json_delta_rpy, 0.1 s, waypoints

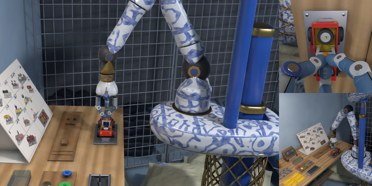R 407 1 106, 0 0 -100, 88 -48 0, 0, tips 0 -7 148, 8 4 148, -7 4 148. Base. Camera 317 1403 765, -3 -93 -37, -100 1 5

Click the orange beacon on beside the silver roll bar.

{"arm": {"position": {"x": 0.0, "y": 0.0, "z": -4.0}, "rotation": {"roll": 0.9, "pitch": -0.1, "yaw": 0.0}, "thumb": {"thumb_x": 0.0, "thumb_y": 7.0, "thumb_z": -3.0}, "index": {"index_x": -7.0, "index_y": -4.0, "index_z": -4.0}, "middle": {"middle_x": 5.7, "middle_y": -3.8, "middle_z": -3.4}}, "base": {"forward": -0.2, "left": 0.3, "turn_left": 0.0}}
